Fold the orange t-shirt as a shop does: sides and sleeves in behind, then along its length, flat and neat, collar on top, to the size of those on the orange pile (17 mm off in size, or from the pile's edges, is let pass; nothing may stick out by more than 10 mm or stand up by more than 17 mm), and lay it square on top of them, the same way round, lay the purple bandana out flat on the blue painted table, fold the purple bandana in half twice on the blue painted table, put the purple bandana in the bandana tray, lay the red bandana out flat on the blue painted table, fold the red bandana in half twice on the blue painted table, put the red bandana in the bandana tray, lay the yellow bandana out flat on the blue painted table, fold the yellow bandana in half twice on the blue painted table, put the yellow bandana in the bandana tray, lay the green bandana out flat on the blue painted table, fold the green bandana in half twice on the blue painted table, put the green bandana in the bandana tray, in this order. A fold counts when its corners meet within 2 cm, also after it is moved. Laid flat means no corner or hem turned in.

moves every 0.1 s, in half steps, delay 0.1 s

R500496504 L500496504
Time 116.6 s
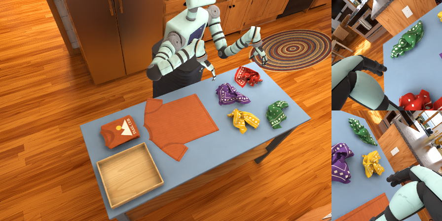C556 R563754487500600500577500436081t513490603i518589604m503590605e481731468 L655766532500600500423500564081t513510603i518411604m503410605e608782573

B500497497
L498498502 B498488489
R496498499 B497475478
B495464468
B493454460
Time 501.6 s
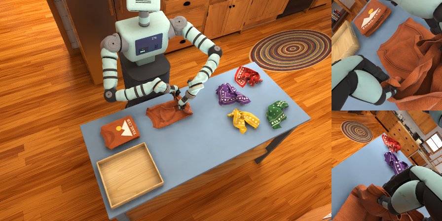C556 R511792475516598506592483535000t514538602i518550605m504549605e414769454 L525792451518598511584478550000t514465603i515451605m504457603e573738520

B500457500
R505498505 B500469499
B500483500
hold
hold
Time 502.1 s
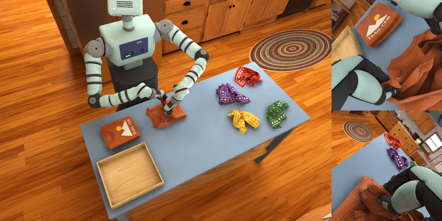C556 R492792466517598506592482535000t514538602i518550605m504549605e396769445 L506792442519598511584478550000t514465603i515451605m504457603e555738511

hold
hold
hold
hold
hold
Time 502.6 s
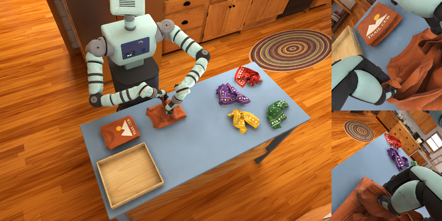C556 R494792467516599506592483536000t514538602i518550605m504549605e396769445 L508793442518598511584479550000t514465603i515451605m504457603e555738511

hold
hold
hold
hold
R496500500500500498500 L496500500502500498500
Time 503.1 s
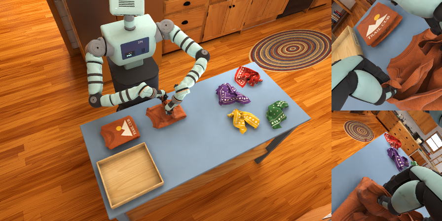C556 R494792467516599506592483536000t514538602i518550605m504549605e396769445 L507792442518598511584479550000t514465603i515451605m504457603e554738511

R494502499501500494500 L494502499503500496500
R490506497503502492500 L490506497505500491500
R488510498504504487500 L486510498506500487500
R483514496506504483500 L483514496508500485500
R481518494506504481500 L481516494510500483500
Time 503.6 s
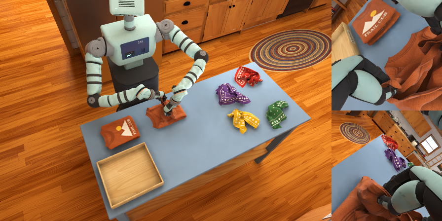C556 R492794466522597508591476534000t514538602i518550605m504549605e391773448 L506794442524596515582472549000t514465603i515451605m504457603e551738507

R481520492505504479500 L481518490510500481500i501520491
R481522492507504479500 L481520490511500478500
R481522494507504477500 L479520493513500478500
R481522494507504477500 L479520495511500478500i499520491
R481520494507504479500 L481520494509502479500
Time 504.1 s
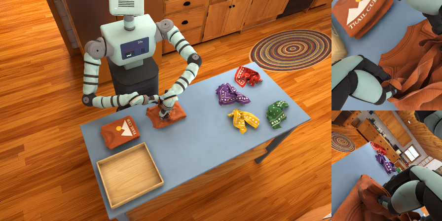C556 R488800464542590513586457528000t514538602i518551606m504549605e379782457 L501800439541587525575452545000t515465603i518451605m504458603e540736497

R483520494506504481500 L483518494510502481500
R485518496506502483500 L485516496510500485500
R488512498504502485500 L487512496508500487500
R492508499503502490500 L492508497505500489500
R496504500501502494500 L496504500501500494500
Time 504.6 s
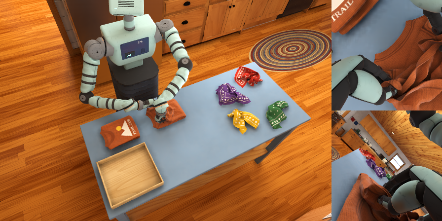C556 R484806462557581516577441523000t514538602i518551606m504549605e372788466 L497806437555576533566435539000t515465603i517452605m504458603e525738490

Li499520491
R500500502 L500498504
hold
Lt502476488
R500496504
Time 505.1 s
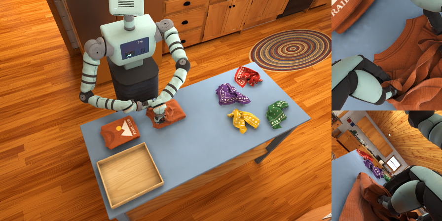C556 R483807462559579516576438522000t514538602i518551606m504549605e371789468 L497807437557575534564433538000t514465603i517452606m504458602e523738490

hold
hold
Lm500504498
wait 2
R502494502500500502500 L504494503500500502500
R504492503499498504500 L507490505499500504500
R511488507497498508500 L511486505495500509500
R515482506496498513500 L513482506492500513500t502476487
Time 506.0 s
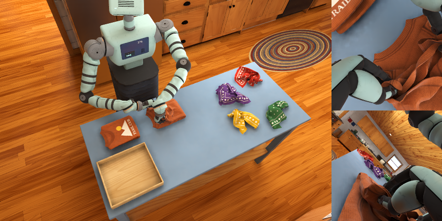C556 R483806462558580517577440522000t514538602i518551606m504549605e371788467 L497806437556576534565435539000t514465603i517452606m503459603e525738490

R517476506494498517500 L517478508490500515500i499521490
R521474505494496519500 L521474507490500517500
R521474509495494521500 L523474509488500520500
R523470509493496521500 L523472509488500520500
R523470507491496521500 L523470509489500522500
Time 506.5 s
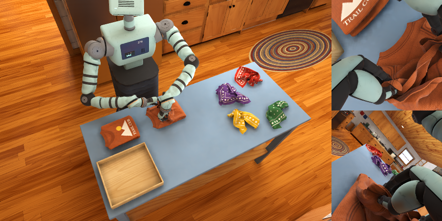C556 R488801463544589514584454527000t514538602i518551606m504549605e378781457 L502801438544586526574449544000t515465603i518452606m503459603e538737496

R523472507493496523500 L521472509489500522500
R521472507495496521500 L521474507488500520500
R519474508494496519500 L521476507488500520500
R517476508494496517500 L517478508490500517500
R515480506494498515500 L515482506494500513500
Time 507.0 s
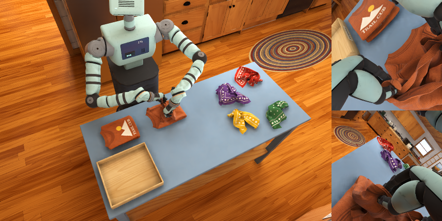C556 R494794464525597509591474533000t514538602i518550606m504549605e391771446 L507794440526595515582470549000t515464603i518451606m503459603e550737506

R509486505495498511500 L509486505495500509500
R504488503 L504490503497500506500
R502492502500500502500 L502492502
hold
hold
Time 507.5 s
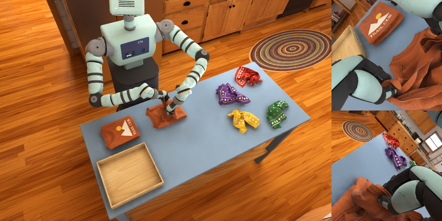C556 R496791465516598506592483535000t514538602i518550606m504549605e397765443 L510791440518598511584479550000t515464603i518451606m503459603e554738510

L498498502
hold
hold
L496498502
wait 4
B499504500
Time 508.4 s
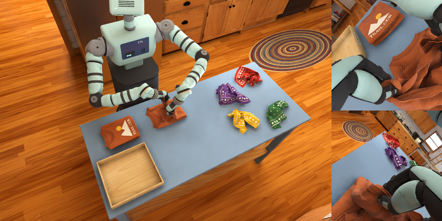C556 R496791465516598507592483535000t514538602i518550606m504549605e397765443 L509792440518598511584479550000t515464603i518451606m503459603e554738510

B498515500
B496529499
B493541499
B492551499
B491557499
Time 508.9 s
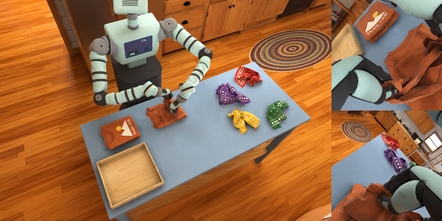C556 R504792470517598507592482535000t514538602i518550606m504549605e407765450 L518792446519598511584478549000t515464603i518451606m503459603e564738517

B491558499
B492555499
B493548499
B494537499
L492496497 B496524499
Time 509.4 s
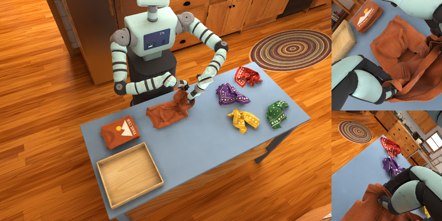C556 R531792489516599506592483534000t514538602i518550606m504549605e431765467 L544792464518598511584479549000t515464603i518451606m503459603e588738533

B498511500
hold
hold
hold
hold
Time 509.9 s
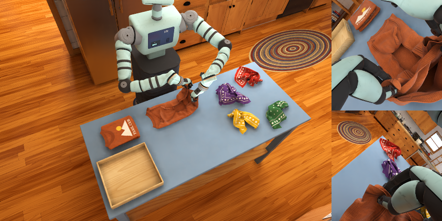C556 R535791492516598507592482534000t514538602i518550606m504549605e436765471 L548791467518598511584478549000t515464603i518451606m503459603e593738537

hold
hold
hold
hold
hold
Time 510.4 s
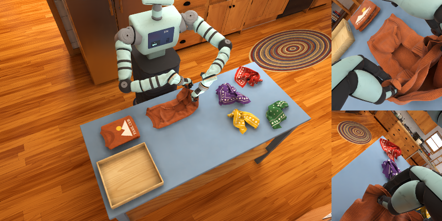C556 R536791492516598506592483534000t514538602i518550606m504549605e437765471 L549791468518598511584479549000t515464603i518451606m503459603e593738537

hold
hold
hold
R504500503498500502500 L504500503498500502500
R508504503497500506500 L510504503497500506500
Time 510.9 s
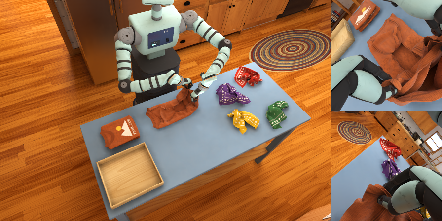C556 R536791492516598506592483534000t514538602i518550606m504549605e437765471 L548791467518598511584479549000t515464603i518451606m503459603e593738537

R517512504495500511500 L519512504493500511500
R527516505494500515500 L525516507490500515500
R531520506492500519500 L531522508488500520500
R533522506491500521500 L533524508487500522500
R535524508491500521500 L535526510487498522500
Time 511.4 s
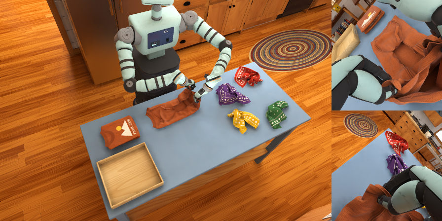C556 R541796493504600502594495535000t514538602i518550605m504549605e446762471 L554796468506600504586493550000t515464603i518451606m503459603e597745544

R533526508491498521500 L533526510487500522500
R527524509492500519500 L530524510486500520500
R523522509494500517500 L526524511488498518500
R519520510494500515500 L522522511490500515500
R517518510494500513500 L515520510490500515500
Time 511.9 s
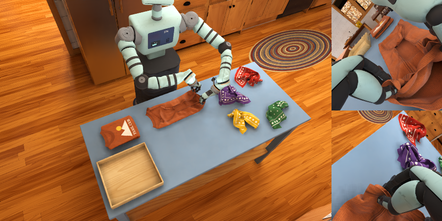C556 R549804494484599495592516535000t514538602i518550605m504548605e463758475 L563804470486599492585516550000t515464603i518451606m503459603e600756555

R517518510493500511500 L515520510490500515500
R516520512493500511500 L516520512492500515500t502477488
R516520512496500513500 L516520512492500513500
R513518510496500513500 L513520510492500513500
R511516509495500509500 L511516511494500513500
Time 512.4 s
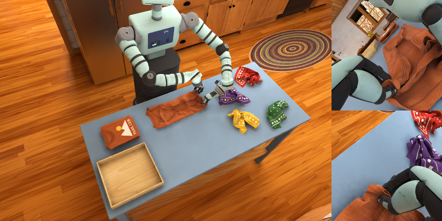C556 R554810497472595490589530534000t514538602i518550605m504548605e474756481 L567810473472595483581533548000t515464603i518451606m503459603e598765560

R509512509497500506500 L509512509493500511500
R505508507497500506500 L505508505495500507500
R500504504 L502504504
R500500502
R498498500 L498498502500500500500
